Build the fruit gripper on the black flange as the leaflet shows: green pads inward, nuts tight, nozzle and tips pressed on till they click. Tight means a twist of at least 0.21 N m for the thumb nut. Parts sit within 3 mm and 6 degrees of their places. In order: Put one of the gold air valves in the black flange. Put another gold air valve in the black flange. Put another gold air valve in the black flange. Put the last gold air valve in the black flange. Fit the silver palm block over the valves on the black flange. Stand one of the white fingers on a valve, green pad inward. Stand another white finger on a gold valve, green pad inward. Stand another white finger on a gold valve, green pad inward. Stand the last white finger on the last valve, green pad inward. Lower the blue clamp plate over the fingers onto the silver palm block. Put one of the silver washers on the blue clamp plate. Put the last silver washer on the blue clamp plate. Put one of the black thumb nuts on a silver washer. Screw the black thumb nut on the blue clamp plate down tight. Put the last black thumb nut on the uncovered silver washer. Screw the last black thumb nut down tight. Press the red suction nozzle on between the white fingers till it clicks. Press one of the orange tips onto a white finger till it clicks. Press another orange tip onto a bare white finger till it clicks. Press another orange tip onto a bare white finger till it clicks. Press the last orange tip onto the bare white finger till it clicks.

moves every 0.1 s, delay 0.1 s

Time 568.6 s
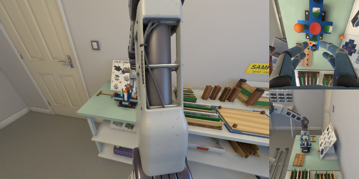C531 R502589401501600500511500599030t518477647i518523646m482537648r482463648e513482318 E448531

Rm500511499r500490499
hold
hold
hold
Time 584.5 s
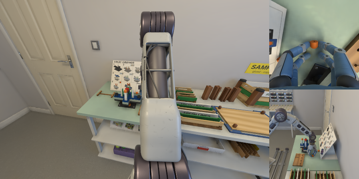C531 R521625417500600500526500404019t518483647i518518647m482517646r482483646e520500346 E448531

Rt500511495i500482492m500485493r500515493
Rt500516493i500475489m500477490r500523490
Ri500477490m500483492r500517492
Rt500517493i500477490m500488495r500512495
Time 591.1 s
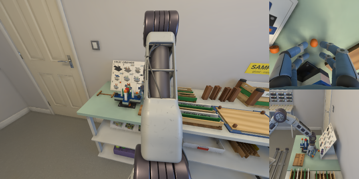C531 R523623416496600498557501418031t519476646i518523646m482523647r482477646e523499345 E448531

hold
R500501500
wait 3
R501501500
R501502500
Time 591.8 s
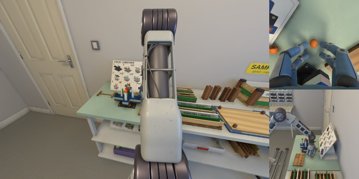C531 R523623416500600500558500419031t519476646i518523646m482523647r482477646e521498344 E448531

hold
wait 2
Rt500503500i500497500m500497500r500503500
Rt500506500i500494500m500493500r500506500
Rt500509500i500491500m500490500r500510500
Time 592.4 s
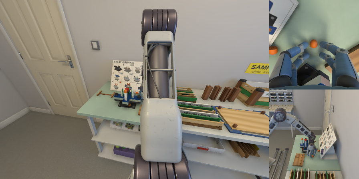C531 R524624416500600500558500419029t519478646i518522646m482522647r482478646e521499344 E448531

Rt500510500i500490500m500495500r500510500
Rt500504500i500496500m500495500r500505500
Rt500501500i500498500m500499500r500501500
Rt500505498i500492497m500493498r500505498
Rt500510496i500485494m500488495r500511495
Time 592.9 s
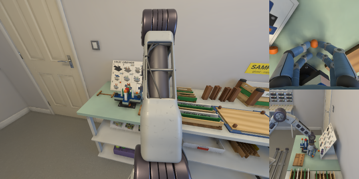C531 R524624416500600500558500419019t519483647i518518647m482514647r482487646e521499344 E448531

Rt500513494i500482492m500484493r500514493
Rt500512495m500489495
Rt500513495i500482493m500491496r500509496
hold
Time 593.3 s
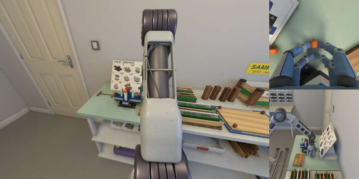C531 R524624416500600500558500419017t519484647i518517646m482506644r482494643e521499344 E448531

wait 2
Rt500506498i500491497m500495498r500504498
Rt500500499i500499500m500499500r500501500
Rt500499500i500501500m500501500r500499500
hold
Rt500499500i500501500m500501500r500499500
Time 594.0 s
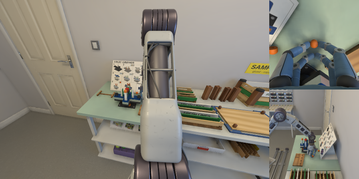C531 R524624416500600500558500419020t519482647i518518647m482507644r482493644e521499344 E448531

Ri500501500m500501500r500499500
Rt500496500i500504500m500504500r500496500
hold
Rt500498500i500502500m500506501r500494501
Rm500508502r500492502
Rt500501500i500499500m500508502r500492502
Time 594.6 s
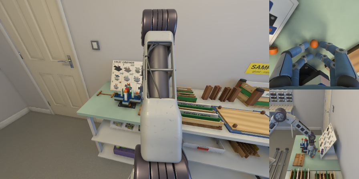C531 R524624416500600500558500419027t519479647i518522647m482512644r482488644e521499344 E448531

R500499501r500494502
R500498501m500504501r500496501
R500499500r500498501
hold
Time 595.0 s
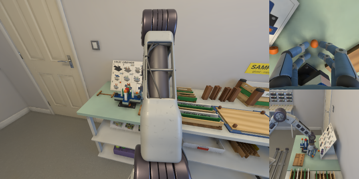C531 R524624416500600500558500419026t519479647i518521647m482519646r482481646e521499344 E448531

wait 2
Rt500504500i500496500m500497500r500503500
Rt500506500i500494500m500495500r500505500
Rr500505500
Rt500501500i500499500m500495500r500505500
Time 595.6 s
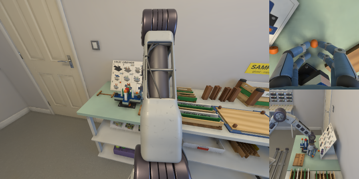C531 R524624416500600500558500419019t519483647i518518647m482516646r482484647e521499344 E448531

Rm500495500r500505500
Rt500504498i500495498m500498499r500502499
Rt500509497i500488496m500493497r500507497
Rt500512495i500482493m500488494r500512494
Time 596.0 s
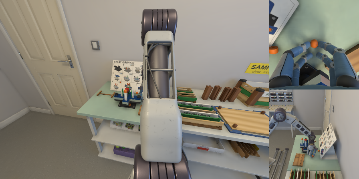C531 R524624416500600500558500419018t519484647i518518647m482512645r482488646e521499344 E448531

Rt500513495i500481492m500487494r500513494
Rm500491496
Ri500481493
hold
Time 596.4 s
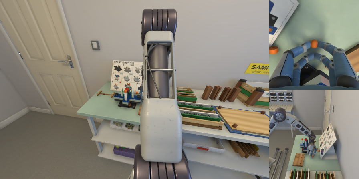C531 R524624416500600500558500419017t519484647i518517647m482506643r482494643e521499344 E448531

hold
R500498500
R500496500
hold
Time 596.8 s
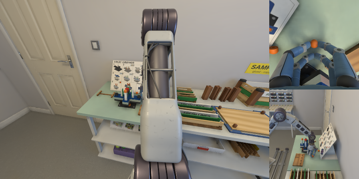C531 R524623416500600500558500419017t519484647i518517647m482506643r482494643e521498344 E448531

hold
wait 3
R500492500
R500482500
R500468500
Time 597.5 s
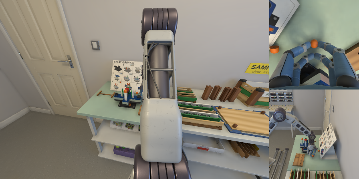C531 R524621416500600500558500419017t519484647i518517647m482506643r482494643e521497342 E448531

R499458500
R496449499
R491446498
R476451494
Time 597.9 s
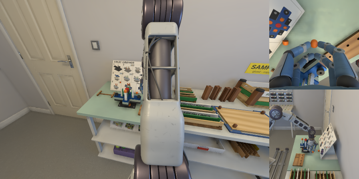C531 R522603415500600500558500419016t519484647i518517647m482506643r482494643e520490333 E448531

R461461491
R450474488
R446482487
R443486486
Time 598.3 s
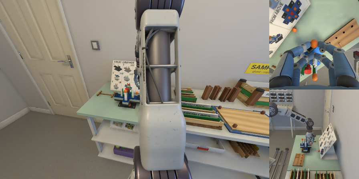C531 R506588411500600500558500419016t519484647i518517647m482506643r482494643e513485325 E448531

R443485486500500500500
R445486487
R449488488
R460498491
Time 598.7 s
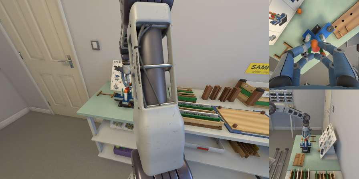C531 R486583406501600500558500419016t519484647i518517647m482506643r482494643e507484321 E448531

R472507493
R486512496
R495511499
R500507500
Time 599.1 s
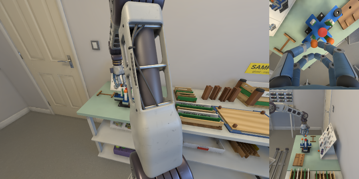C531 R473584403501600500558500419016t519484647i518517647m482506643r482494643e502484320 E448531

R500503500
hold
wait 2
R501502501
R501504502
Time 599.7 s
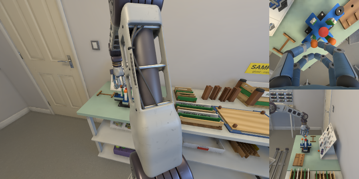C531 R473586403500600500558500419016t519484647i518517647m482506643r482494643e502485321 E448531

hold
R500501501
hold
hold
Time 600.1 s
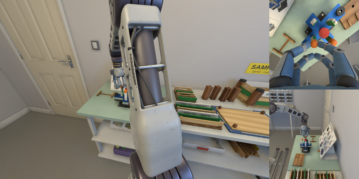C531 R473587403500600500558500419016t519484647i518517647m482506643r482494643e502485322 E448531

hold
hold
R500501500
R500502500
R500503500
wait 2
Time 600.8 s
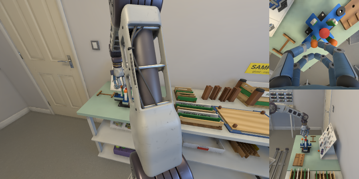C531 R473587404500600500558500419016t519485647i518517647m482506643r482494643e502485322 E448531

hold
Rt500519492i500472487m500484492r500516492
R500502500t500527486i500462477m500475484r500526483
R500503500i500461477m500474484r500526483
R500504500m500475484
R500505500i500462479r500525485
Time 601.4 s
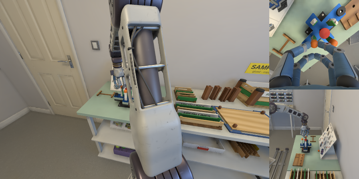C531 R473588404501600501558500419015t519485646i518516646m482505642r482495642e502485322 E448531

R500506500i500463479m500476485
R500506500
R500507500
hold
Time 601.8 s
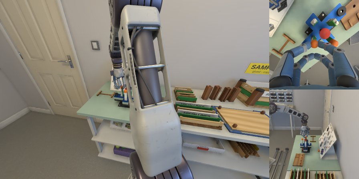C531 R473588404501600501558500419015t519486646i518517646m482505642r482495643e502485322 E448531

hold
hold
hold
R500504500
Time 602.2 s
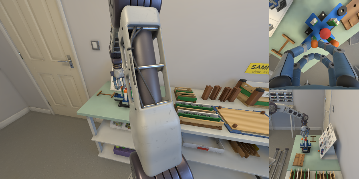C531 R473589404501600500558500419015t519486646i518517646m482505642r482495643e501486323 E448531

R500505500
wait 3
R500502500
R500500500
R500498500
R500497500
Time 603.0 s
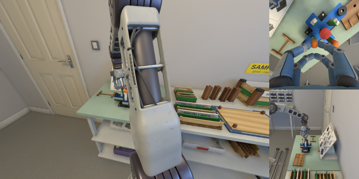C531 R473589404501600500558500419015t519486646i518517646m482505642r482495643e501486323 E448531

hold
hold
R500499500
R500500500
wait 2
R500500500t500513494i500479491m500487493r500513493
Rt500500501i500499500m500499500r500501500
Rt500499500i500501500m500501500r500499500
hold
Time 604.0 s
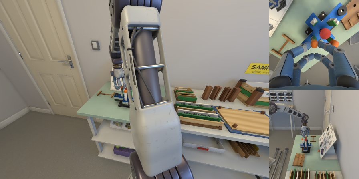C531 R473589404500600500558500419019t519483647i518519647m482507643r482493644e502486322 E448531

Rt500500499
Ri500500499m500500499r500500499
Rt500496499i500504499m500505500r500495500
Rt500493500i500506500m500511502r500489502
Rm500512503r500488503
Rt500497501i500502501m500510503r500490503
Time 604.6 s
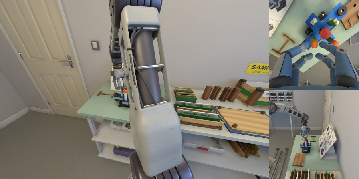C531 R473589404500600500558500419031t519477646i518523647m482515644r482485645e502486323 E448531

Rt500501500i500499500m500506502r500494502
Rt500501500m500504501r500496501
R500495500
R500486500
